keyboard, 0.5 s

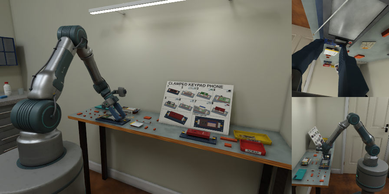R -149 361 1046, 62 76 -18, 39 -10 92, 44. Base. Camera 405, 0 22 98, 100 -1 0

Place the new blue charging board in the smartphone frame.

> r6 z15
